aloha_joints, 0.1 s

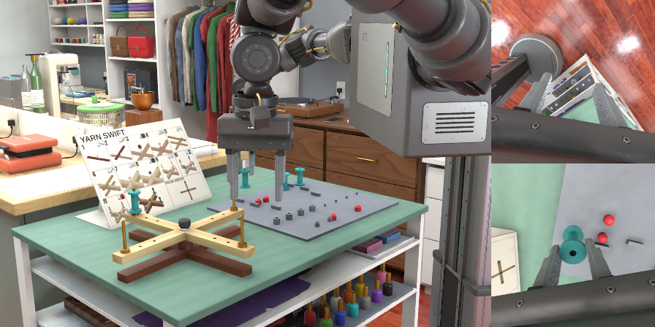R joints 82 84 -118 70 -55 10 14, 317 -735 110, 1 0 -100, -91 41 -1, 35. L joints 120 40 -114 134 -72 14 76, 401 259 336, 0 0 -100, 96 -27 0, 60. Torso joints 895. Base. Camera 509 1138 600, -10 -97 -24, -99 11 -1
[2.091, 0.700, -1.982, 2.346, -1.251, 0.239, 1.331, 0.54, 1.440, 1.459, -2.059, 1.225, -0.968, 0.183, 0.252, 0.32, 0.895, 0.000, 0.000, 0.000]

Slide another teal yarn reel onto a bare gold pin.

[2.090, 0.700, -1.983, 2.342, -1.251, 0.239, 1.327, 0.54, 1.525, 1.469, -1.986, 1.372, -1.113, 0.084, 0.347, 0.00, 0.895, 0.000, 0.000, 0.000]
